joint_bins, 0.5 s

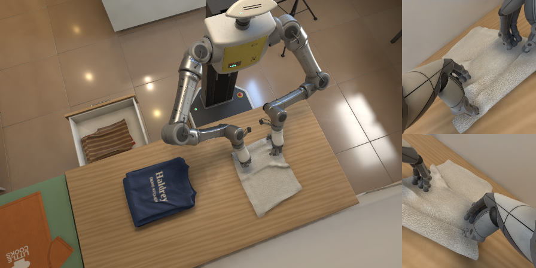R joints 71 50 -113 120 14 -59 118, 541 -111 832, -6 9 -99, 99 9 -5, 21, tips 16 32 134, 25 69 135, 6 69 135, -12 70 131. L joints 32 35 -68 119 8 -80 79, 522 60 820, -3 -9 -100, -100 9 2, 75, tips 11 -5 134, 25 -96 135, 7 -97 135, -11 -91 131. Torso joints 772. Base. Camera 859 -488 2459, -31 11 -94, 33 94 0

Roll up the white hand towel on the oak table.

118 125 129 123 110 122 132 50 128 128 128 128 127 128 128 127 128 128 128 128 128 128 128 128 128 128 128 184 128 128 128 128 128 128 128 128 128 128 128 128 128 128 128 128
